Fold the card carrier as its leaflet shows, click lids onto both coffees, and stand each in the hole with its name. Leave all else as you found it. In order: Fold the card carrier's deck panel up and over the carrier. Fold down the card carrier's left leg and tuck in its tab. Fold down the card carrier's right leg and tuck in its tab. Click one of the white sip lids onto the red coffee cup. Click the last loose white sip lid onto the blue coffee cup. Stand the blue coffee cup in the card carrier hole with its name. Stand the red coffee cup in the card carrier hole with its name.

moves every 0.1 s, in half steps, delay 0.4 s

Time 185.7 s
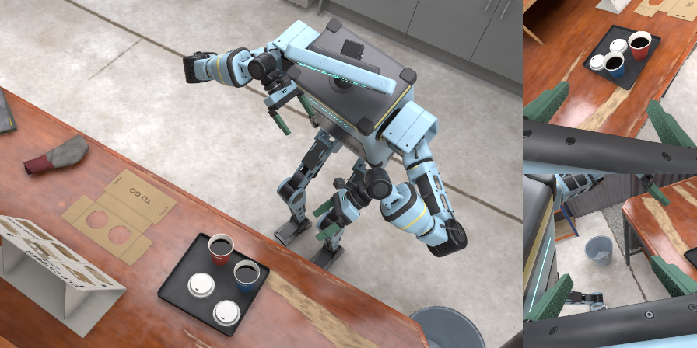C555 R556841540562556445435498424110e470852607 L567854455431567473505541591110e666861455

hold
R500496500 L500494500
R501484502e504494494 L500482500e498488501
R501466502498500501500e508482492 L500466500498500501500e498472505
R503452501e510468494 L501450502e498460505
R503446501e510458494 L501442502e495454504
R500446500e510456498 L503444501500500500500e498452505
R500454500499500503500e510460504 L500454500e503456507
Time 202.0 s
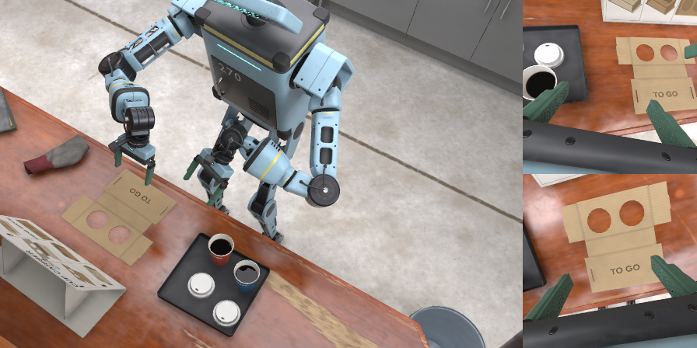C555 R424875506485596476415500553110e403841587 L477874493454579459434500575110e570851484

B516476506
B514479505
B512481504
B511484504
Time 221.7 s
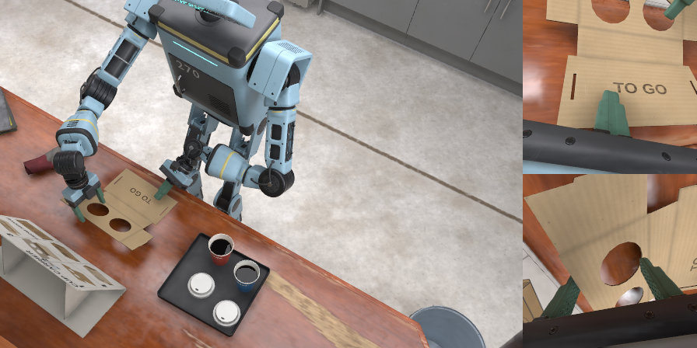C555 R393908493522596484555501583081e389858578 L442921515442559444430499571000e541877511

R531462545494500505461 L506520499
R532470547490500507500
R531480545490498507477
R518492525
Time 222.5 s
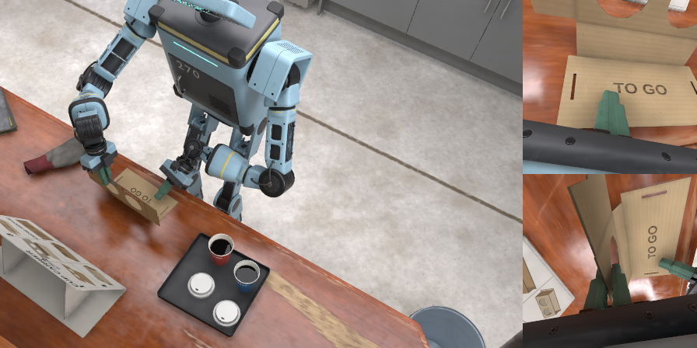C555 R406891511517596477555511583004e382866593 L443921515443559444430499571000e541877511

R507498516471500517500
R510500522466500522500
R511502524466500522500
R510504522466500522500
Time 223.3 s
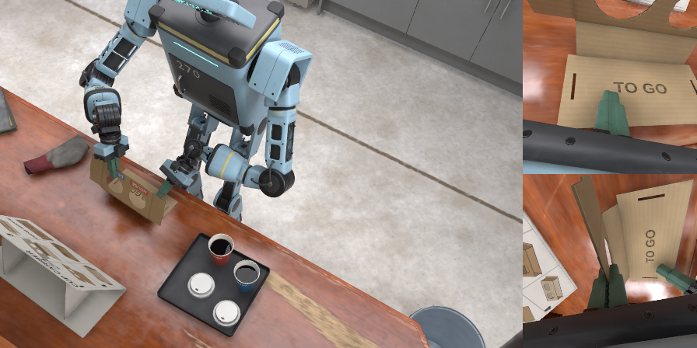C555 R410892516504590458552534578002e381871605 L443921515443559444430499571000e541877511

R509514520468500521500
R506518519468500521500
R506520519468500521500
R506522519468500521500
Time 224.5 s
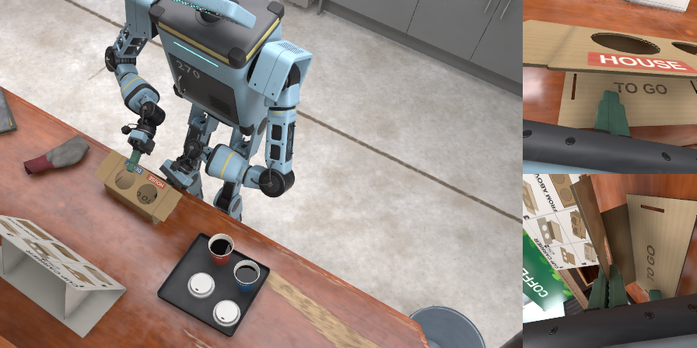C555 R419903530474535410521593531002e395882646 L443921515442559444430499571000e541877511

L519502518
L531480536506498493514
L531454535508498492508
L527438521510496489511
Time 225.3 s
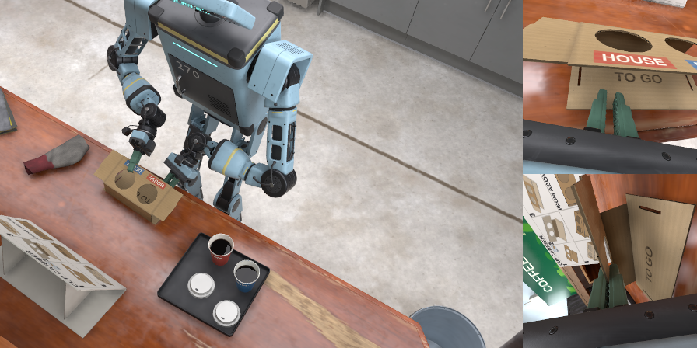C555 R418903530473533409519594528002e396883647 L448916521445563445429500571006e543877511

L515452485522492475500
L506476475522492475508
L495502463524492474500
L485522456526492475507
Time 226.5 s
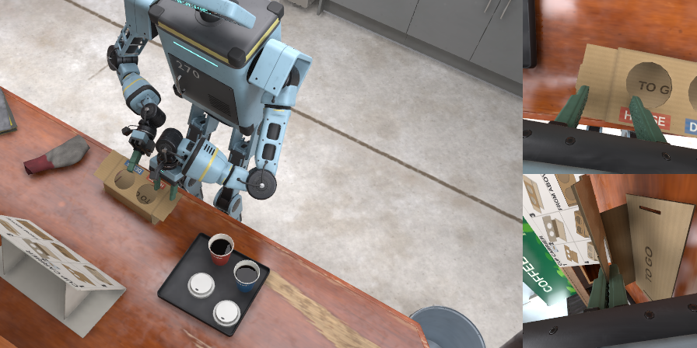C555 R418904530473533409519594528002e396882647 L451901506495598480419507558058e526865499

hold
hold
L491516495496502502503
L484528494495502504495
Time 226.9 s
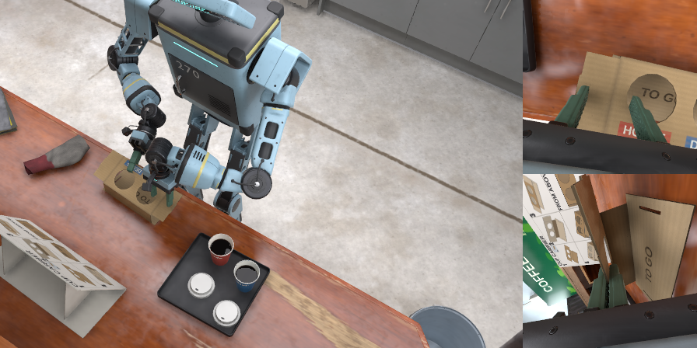C555 R418904530473533409519594528002e396883647 L449903503501599486418509557058e523861496

L483534497497502503500
L488532499499502503491
L492536501
L492534501
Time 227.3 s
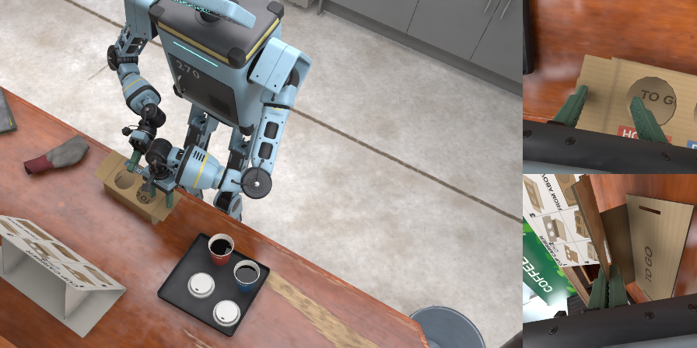C555 R418904530473533409519594528002e396882647 L448905502500599485419509557061e522861496

L495522502500500500500
hold
hold
L498502501501500502460
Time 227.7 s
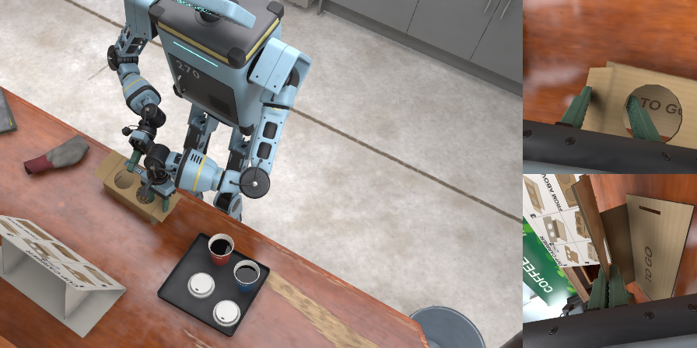C555 R418904530473533410519594528002e396883647 L446912501499599484419509558050e522863498

L498502501501500502460
L498500501501500502460
L498498501500500500472
hold
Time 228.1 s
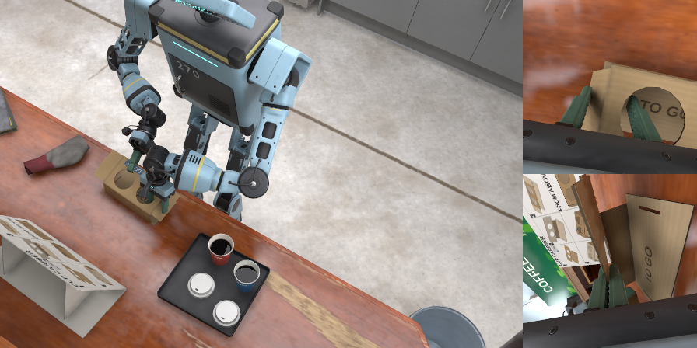C555 R418904530473533410519594528002e396883647 L446914502500599484419509558049e521864498

hold
hold
hold
hold
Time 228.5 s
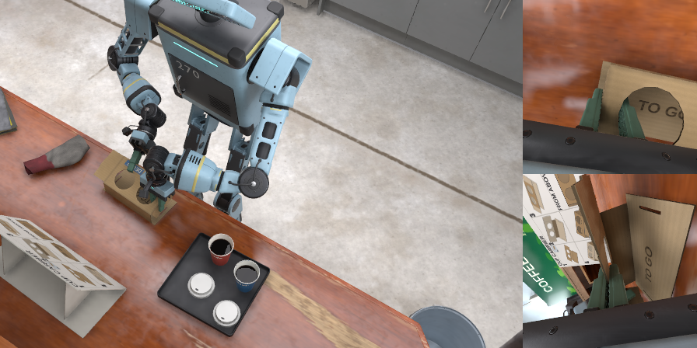C555 R418904530473533409519594528002e396883647 L445914502499599484419509558022e521864499

R500502500500498500518
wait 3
R504494514
R511486539
R514474546505498502500
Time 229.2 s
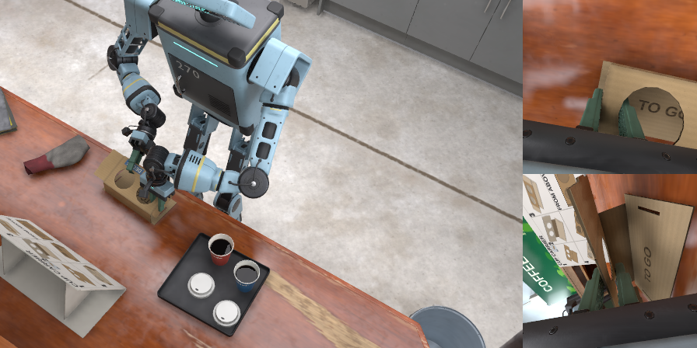C555 R418904530473533409519594528020e396882647 L445914502499599484419509558022e521864499

R513462534511492506500
R506456513515486509505
R501458497520482511500
R499468492520482511503
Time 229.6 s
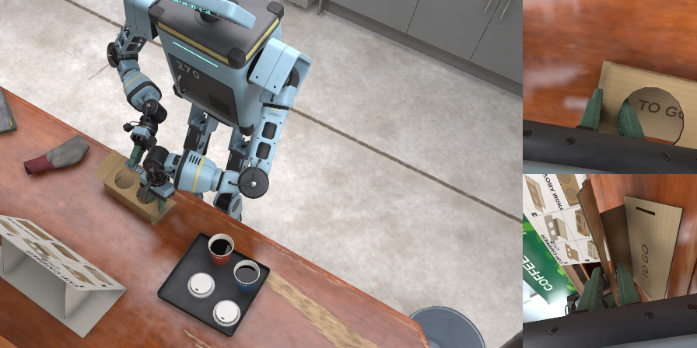C555 R420902536474533409519594529020e396881651 L445914502499599484419509558022e521864498

R496484491517484510500
R494496492517486508500
R492498492515488509500
R489500490517486510503
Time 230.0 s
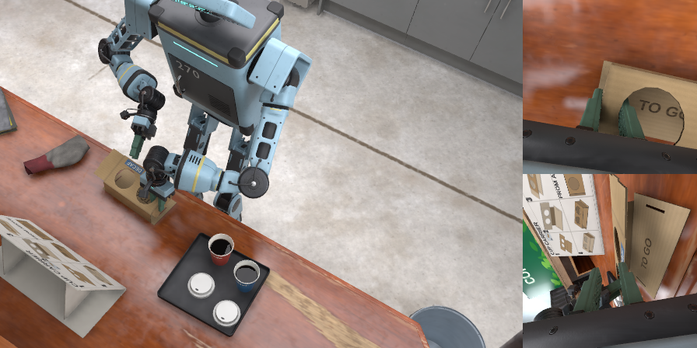C555 R421893538481543412508590542028e388878650 L445914502499599484419509558022e521864498

R485504487522480510500
R482508484525478513503
R482508484526478515500
R485508485525478513500
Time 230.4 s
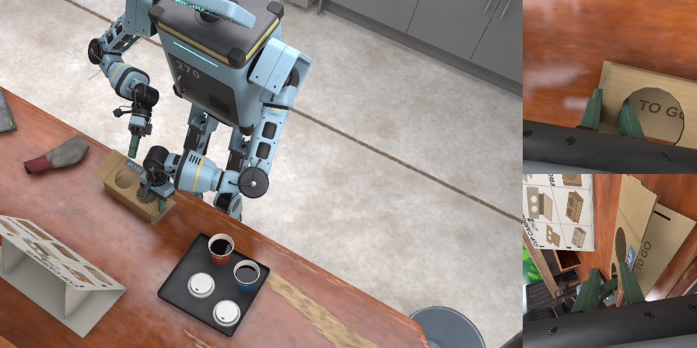C555 R420892536487552416497585553031e381874644 L445914502499599484419509558022e521864499

R484508488525478513500
R484508489526478515505
R485508491526478515500
R488508492525478513503
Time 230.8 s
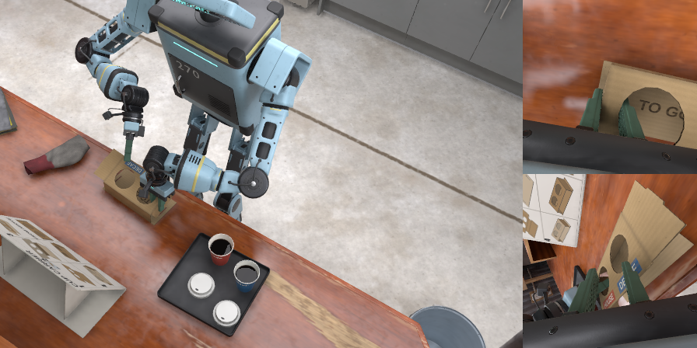C555 R416893533494566425480573565034e373868635 L445914502499599484419509558022e521864499

R486508493525478513500
R487508495528478514503
R488508497528478514500
R488510499526476515504
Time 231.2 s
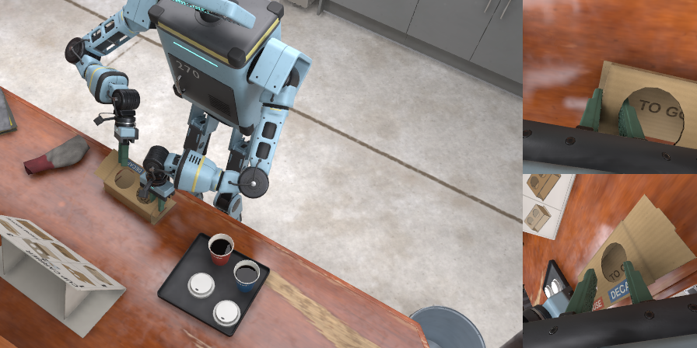C555 R413895531498578438461556573042e367862626 L445914502499599484419509558022e521864499

R489510500526476515500
R487510501528478514503
R490510502528478514500
R490510502526478515503
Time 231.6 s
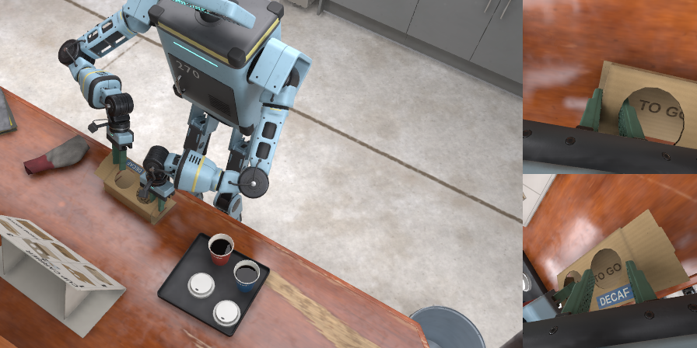C555 R410897530498589454444537574049e364856616 L445914502499599484419509558022e521864499

R490508502526478515500
R490508502526478515503
R488508503525478513500
R492506501520482511500
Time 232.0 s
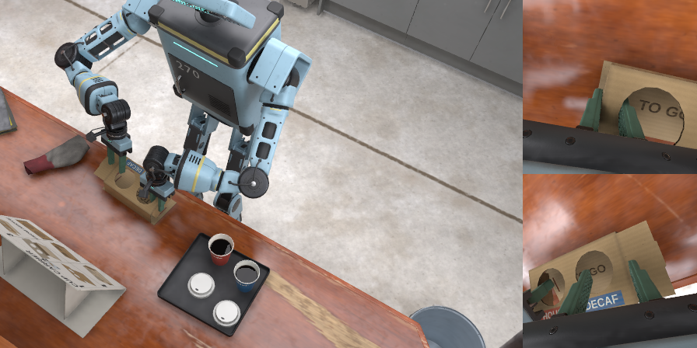C555 R408899530495596473428515568055e364852607 L445914502499599484419509558022e521864499

hold
hold
hold
hold
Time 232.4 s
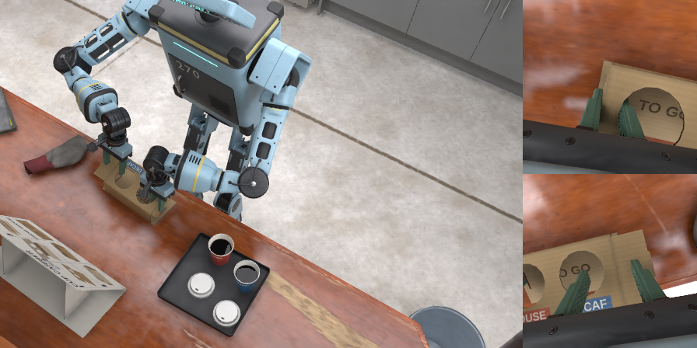C555 R405901531488599490417496556058e365849599 L445914502499599484419509558022e521864499

R495518504500502500503
R492536506502504499495
R495542502
R499536494500500500489
R505536491
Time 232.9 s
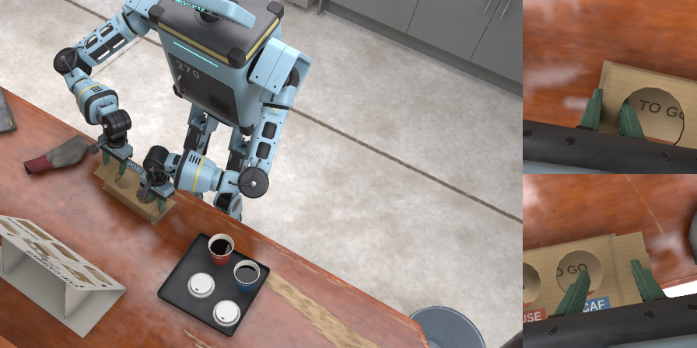C555 R405901531487599491416493554058e366848597 L445914502499599484419509558022e521864499

R505536491
R504524494
hold
hold
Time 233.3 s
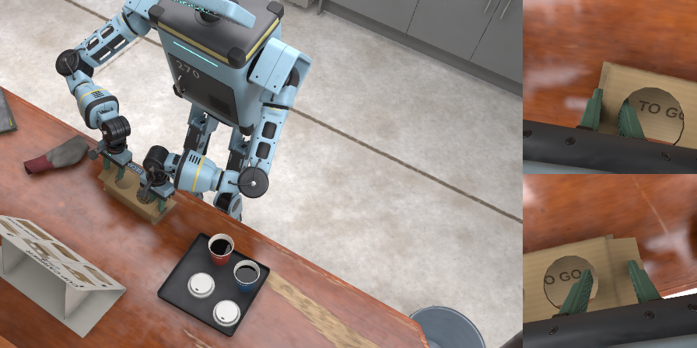C555 R404909531487599493417493555050e367851598 L446914501500599483419510557022e521864499

R502502499497500499460
R502502499499500498460
R502500499499500498460
R503498497499500498471
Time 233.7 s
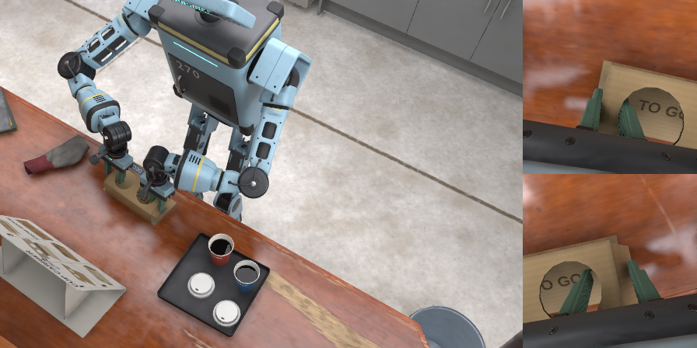C555 R404913530487599493417493555050e368853597 L446914502500599483419510558022e521864499

hold
hold
R500498500
hold
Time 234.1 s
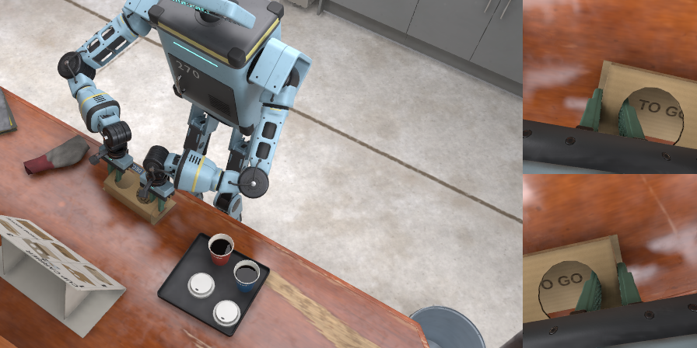C555 R404913530487599493417493555022e368853598 L445914502499599484419509558022e521864498

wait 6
R502498499
hold
hold
R502502499 L500506500
R500506500496500502500 L499510498496500502500
R498508495488500508500 L496512495488500508500
R494510492480500513500 L494514492482500513500
R497512493476500515500 L495516494477500517500
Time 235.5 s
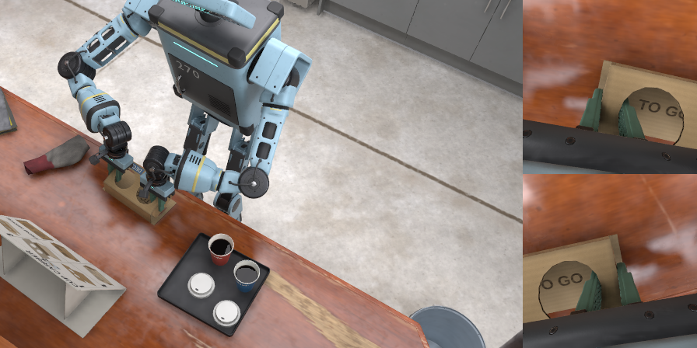C555 R405913530487599493417493555022e368853597 L445914502499599484419509558022e521864498

R498510495476500515500 L498514495475500518500
R502506499482500513500 L500512500482500513500
R503504501488500508500 L501508502489502509500
R502504499492500506500 L501508502490502507500
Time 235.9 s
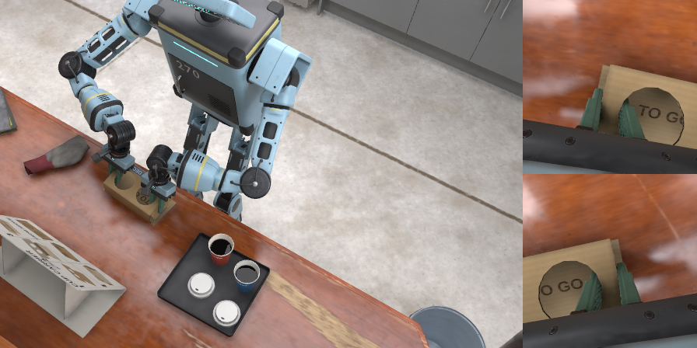C555 R404915529480596482418493556022e368854599 L445915500493596474418509557022e523865499

R499504498491498504500 L500506500492500506500
R499504498491498504500 L498508501492502506500
R499504498492500506500 L497510499492502506500
R499506498 L498510501494502505500
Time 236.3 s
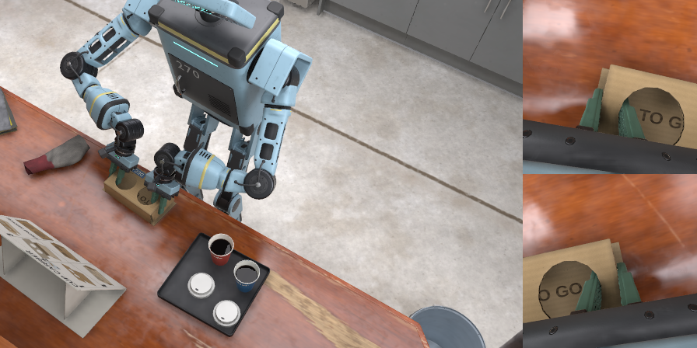C555 R404917529472591471418493557022e369856602 L445917500484591462417509556022e526867500

hold
hold
R501502502502498499500 L501508502502500499500
R501498502505498496500 L502504504505500498500
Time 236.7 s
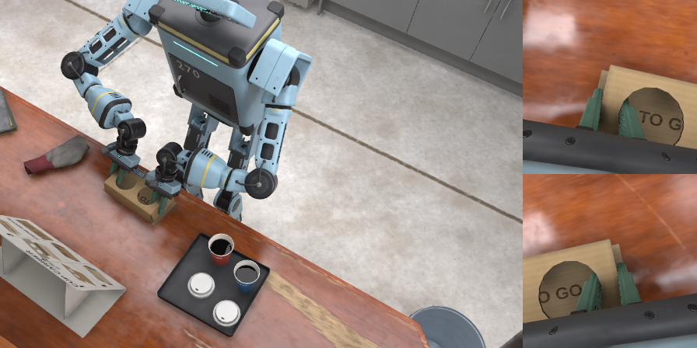C555 R404917529469589466418493557022e369857603 L445917500481589458417509555022e527867500

L501504502506500499500
R499498498502500495500 L497504499505500502500
R498500496 L497504497506502504500
R498500496498500496500 L497504497505500506500
R499500498497500497500 L497506499501500506500
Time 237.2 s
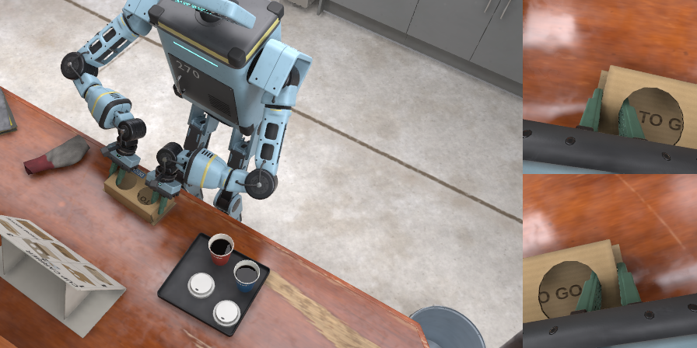C555 R404917529469589467418493557022e369857603 L445917500482589458417509555022e527867500

R499502498495500498500 L497506499498500505500
R499504498494500501500 L499508498498502505500
R499504498494500501500 L499508498498502505500
R500504500494500501500 L500508500497500503500
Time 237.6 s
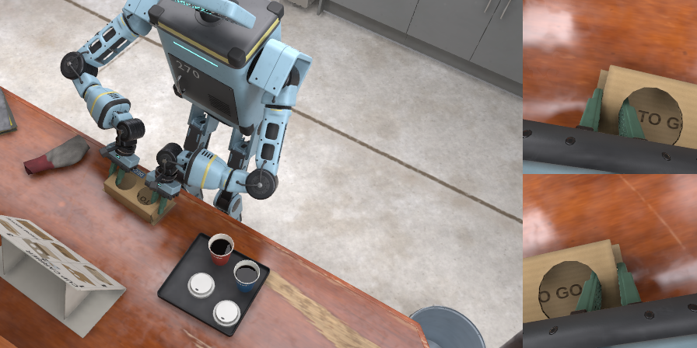C555 R403916528470590468418493557022e369857603 L444917500480590461417506555022e528867500

R500504500496500500500 L500510500497500503500
R499506498496500500500 L499510498
R499508498496500502500 L499512498497500503500
R499508498496500502500
